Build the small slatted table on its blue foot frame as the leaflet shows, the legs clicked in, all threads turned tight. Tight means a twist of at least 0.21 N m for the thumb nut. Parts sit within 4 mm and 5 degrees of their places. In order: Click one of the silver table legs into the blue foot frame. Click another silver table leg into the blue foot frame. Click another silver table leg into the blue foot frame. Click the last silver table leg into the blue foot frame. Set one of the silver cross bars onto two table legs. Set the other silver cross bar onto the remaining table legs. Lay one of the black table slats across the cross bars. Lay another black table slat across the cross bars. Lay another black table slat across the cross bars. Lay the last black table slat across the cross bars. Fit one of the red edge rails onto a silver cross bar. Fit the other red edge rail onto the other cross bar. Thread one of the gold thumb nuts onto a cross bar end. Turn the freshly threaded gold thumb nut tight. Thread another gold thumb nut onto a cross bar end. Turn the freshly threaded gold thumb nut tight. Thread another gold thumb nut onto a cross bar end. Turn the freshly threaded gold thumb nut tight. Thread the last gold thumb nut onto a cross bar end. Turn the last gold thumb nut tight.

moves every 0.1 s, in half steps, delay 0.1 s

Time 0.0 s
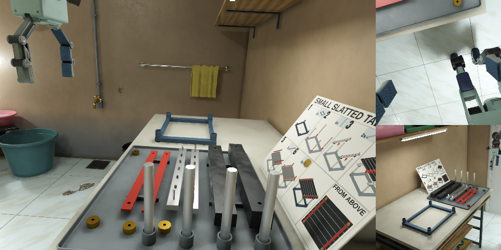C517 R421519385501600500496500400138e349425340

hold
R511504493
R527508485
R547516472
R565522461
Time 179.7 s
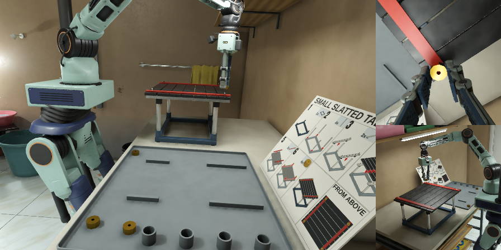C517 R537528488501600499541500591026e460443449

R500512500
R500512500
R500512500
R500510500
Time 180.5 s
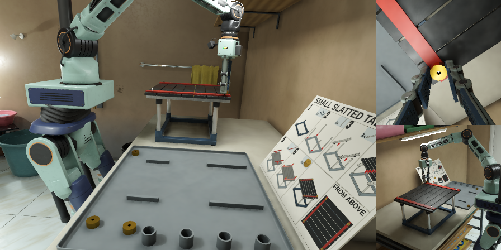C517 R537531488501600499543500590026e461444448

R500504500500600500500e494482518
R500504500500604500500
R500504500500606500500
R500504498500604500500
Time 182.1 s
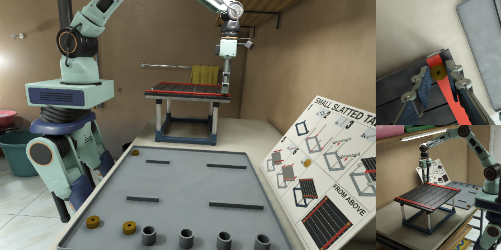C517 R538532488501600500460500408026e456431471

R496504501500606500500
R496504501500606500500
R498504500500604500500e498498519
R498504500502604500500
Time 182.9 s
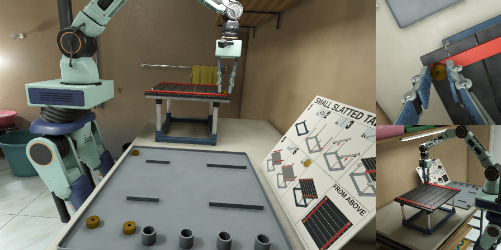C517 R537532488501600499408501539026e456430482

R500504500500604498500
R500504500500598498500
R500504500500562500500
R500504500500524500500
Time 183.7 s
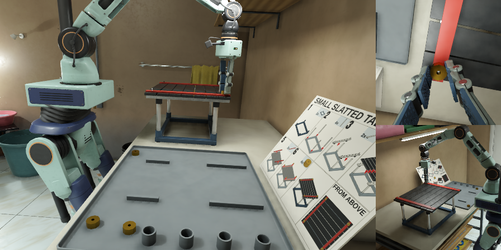C517 R537532488501600500460501592026e455430487

hold
hold
R500500502500492500500
R500500502500456500500e502500483
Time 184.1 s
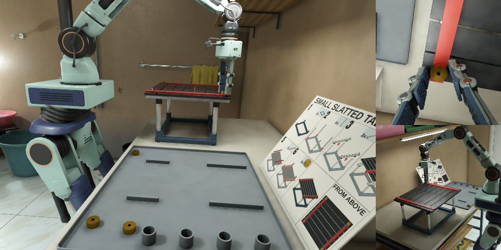C517 R537532488501600500460501591035e455430487

R500500500500416500500
R501498498500396500500
R500500500500392500500
R500500500500392500500
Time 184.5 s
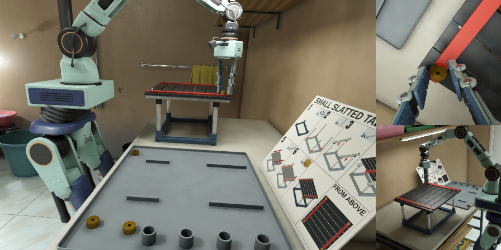C517 R537532488501600500414501551035e456430481

R500500500500392500500
R500500500500392500500
R500500500500394500500
R500500500498394500500e504506468
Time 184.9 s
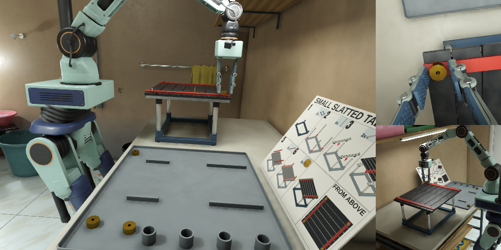C517 R537532488501600500404501473035e456430476

R500500500499392502500
R502500500500392502500
R500500500500394500500
R500500500500394500500
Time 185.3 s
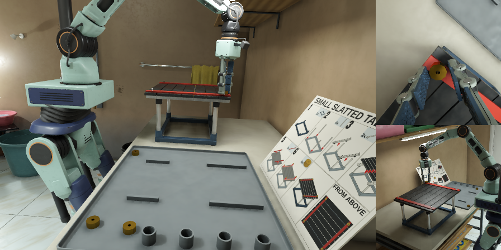C517 R538532488501600499453500411035e457432470

R500500500500392502500
R500500500500392502500
R500500500500392500500
R500500500500394500500e504512468
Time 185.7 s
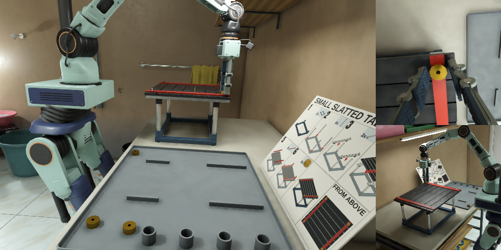C517 R537532488501600499532499405035e457434465

R500502500500394500500
R500502498500394500500
R498500500500392500500
R500500500500394500500
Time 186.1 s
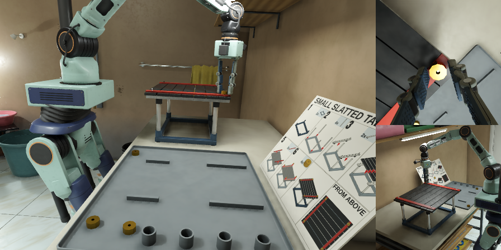C517 R537532487501600499586499448035e458436460

R502500500500394500500
R500500500500392500500e507522469
R500500500500392500500
R500502500500392500500
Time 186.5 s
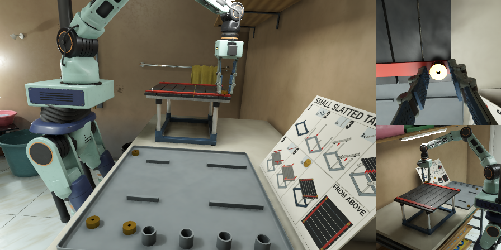C517 R537532488501600500593499536035e460441452

R500500500500394500500
R500500500500394500500
R500500500500398500500e508524475
R500500500500436500500
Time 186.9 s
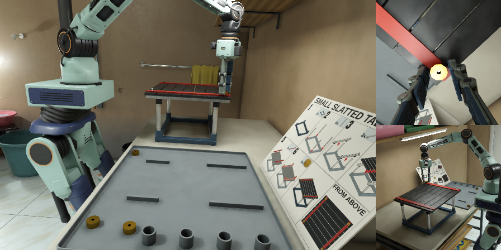C517 R537532487501600500539500592035e461445447

R500500500500478500500
hold
R500500500500502500483
R500502500500502500500
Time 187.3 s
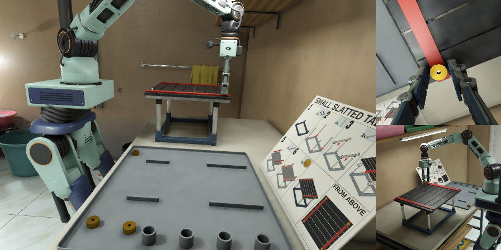C517 R537532487501600500521500598035e461446447

R500500500
hold
hold
hold
R500500500500546500500
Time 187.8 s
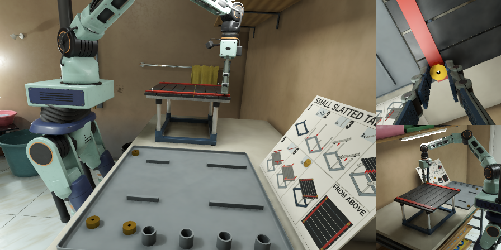C517 R537532487501600500522500598026e461446447

R500500500500590500500
R500500500500608500500
R500500500500608500500e493482522
R500502500500608500500
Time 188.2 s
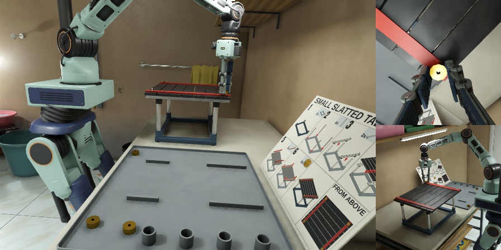C517 R537532487501600500575500566026e460441452

R500502500500610500500
R500502500500610500500
R500502498500610500500
R500502498500608500500e495484522
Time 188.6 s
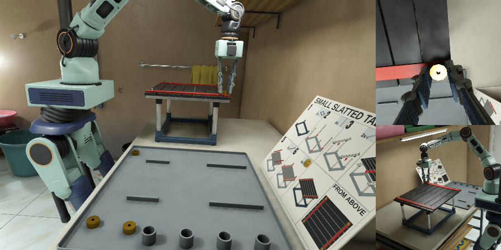C517 R537532488501600500599499489026e459437458

R500502500500608500500
R500502500500608500500
R500502500500608500500
R500502498500608500500
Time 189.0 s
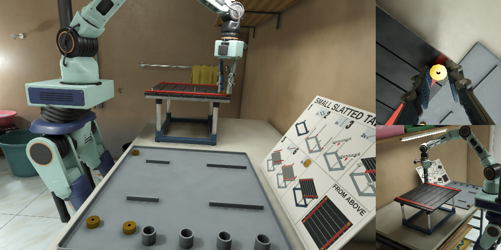C517 R538532488501600500560499420026e458434464

R500502498500608500500e496490524
R500502500498608500500
R500502500498610500500
R500502498500608500500
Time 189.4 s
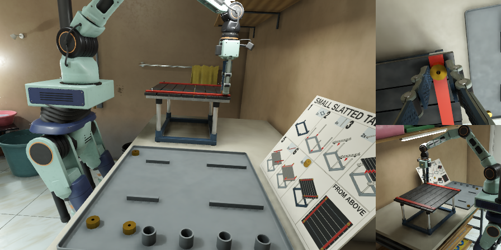C517 R538532488501600500493500400026e457433468

R500502498500608500500e495494522
R500502500500610500500
R500502500500610500500
R500502500500608500500
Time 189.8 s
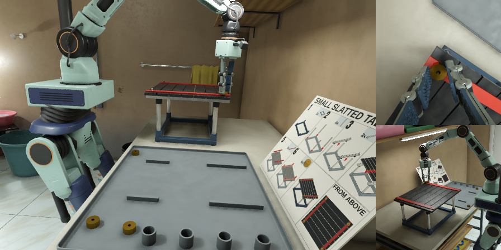C517 R537532488501600500416501445026e456431475

R500502500498608500500
R500502500498608500500
R500502498500608498500e497496519
R500502498500608498500
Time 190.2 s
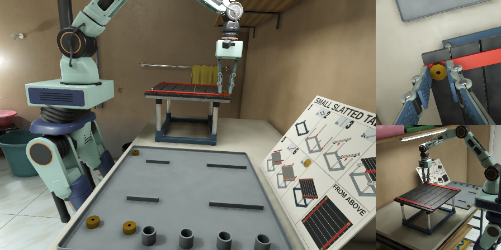C517 R537532488501600500401501513026e456430480

R500502498500608500500
R500502500500608500500
R500502500498602499510
R500502500498564499509
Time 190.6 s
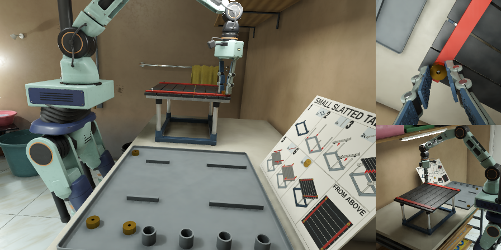C517 R537532488501600500441500581026e456430485

R500502498500524500500
hold
R502498500
hold
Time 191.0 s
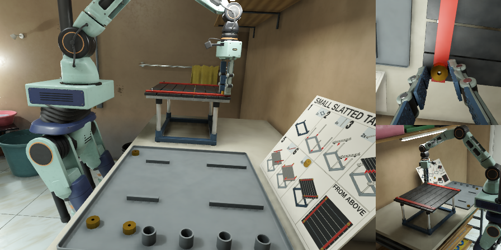C517 R537532488501600500467500595035e455430487

hold
hold
R500500500500454500500
R500500500500408500500
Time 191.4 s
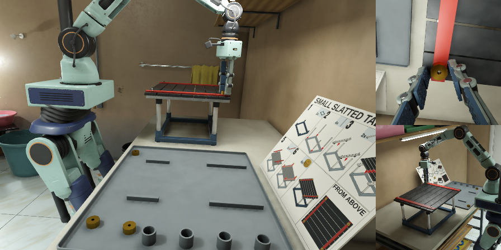C517 R537532488501600500455501589035e456430486

R500500500500390500500e501498469
R500500500500392500500
R500500500500392500500
R500500500500390500500
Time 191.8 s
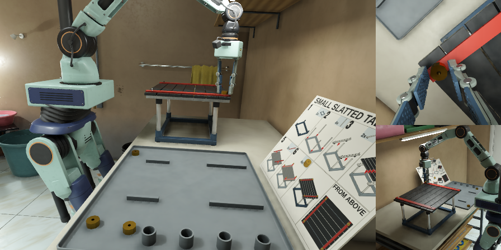C517 R537532488501600500404501529035e456430480

R500500500500388500500
R500500500500390500500
R500502500500392500500
R500502500500390500500e504508468
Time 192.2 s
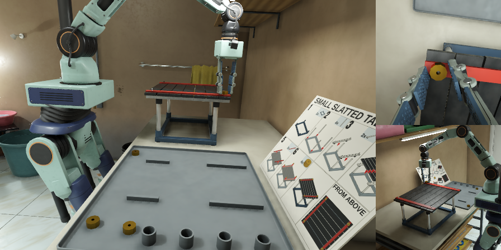C517 R537532488501600500409501458035e456430476

R500500500498390500500
R500498500500392500500
R498498500500390502500
R500500500500390500500
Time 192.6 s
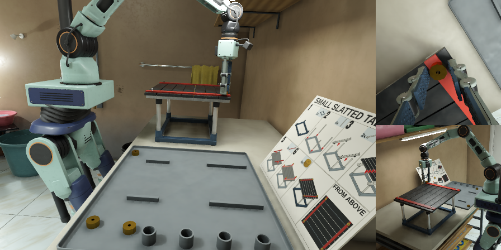C517 R537532488501600499479500402035e457432469

R500502500500390500500e504512468
R500502500500392500500
R500500500500392500500
R500500502500390500500
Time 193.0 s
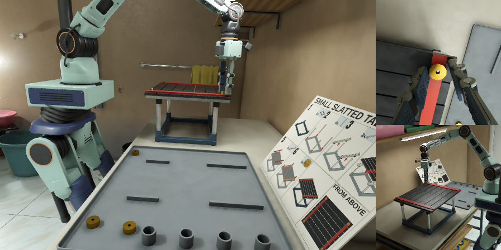C517 R537532487501600500558499418035e458434463

R500500500498390500500
R500500498498390500500
R500500500500390500500e506518468
R500500500500392500500
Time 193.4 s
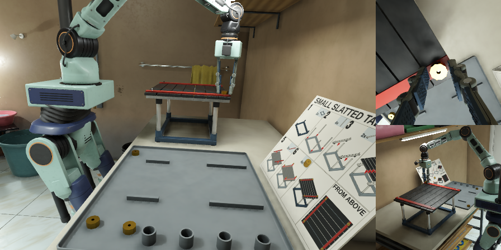C517 R537532488501600499599499487035e459438457

R500500500500392500500
R500500502500390500500
R500500500500390500500
R500502498500390500500e509526471
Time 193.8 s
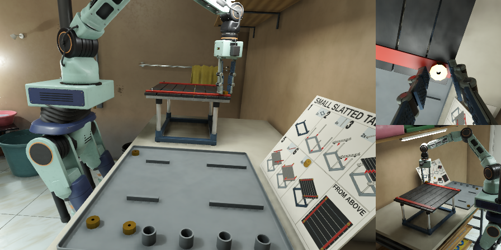C517 R537532487501600499577499564035e460441451

R500500500500392500500
R500500500500400500500
R500500502500436500500
hold
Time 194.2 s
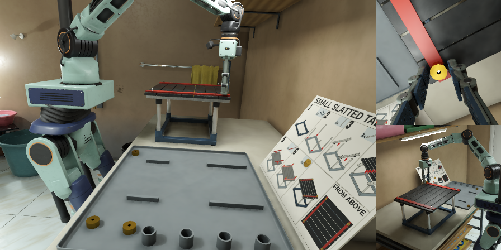C517 R537532487501600500520500598035e461446447

R500500500500496500500
R500500500500500500483
hold
hold
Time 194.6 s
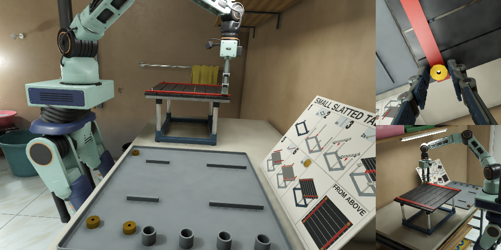C517 R538532487501600500518500598026e461446447

hold
hold
hold
R500500500500546500500
R500500500500590500500e496484516
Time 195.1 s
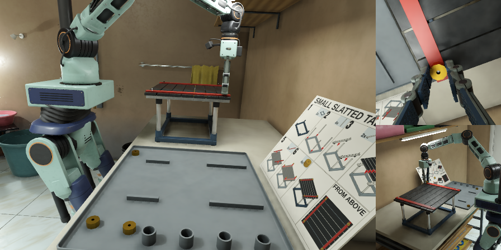C517 R538532487501600499522500598026e461445448

R500500500500608500500
R500500500500608500500
R500502500500610500500
R500502500500610500500
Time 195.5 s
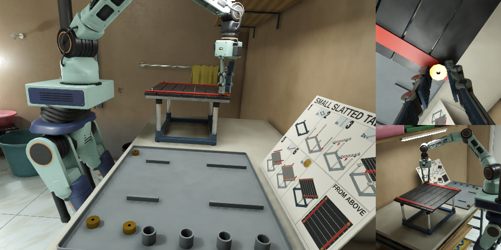C517 R538532487501600499585500552026e460441453

R500502500500610500500e493482522
R500502500500608500500
R500502498500610500500
R500502500500608500500
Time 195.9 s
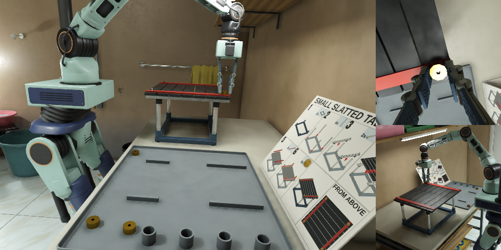C517 R538532488501600499598499483026e459438457

R500502500500610500500
R500502500500610500500e494488524
R500502498500608500500
R500502498500608500500
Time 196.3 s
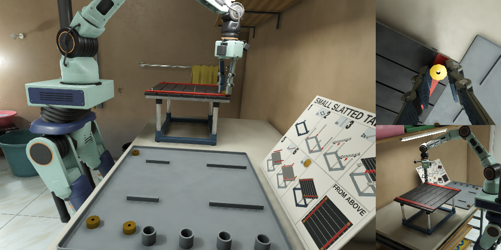C517 R537532488501600500546499411026e458434464

R500502500500610500500
R500502500498610500500
R500502500498608500500e496492524
R500502498500608500500
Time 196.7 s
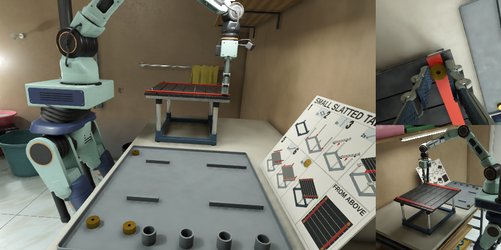C517 R537532488501600500467500406026e457432470

R500502498500610500500
R500502500498610500500
R500502500498608500500
R500502498500608498500
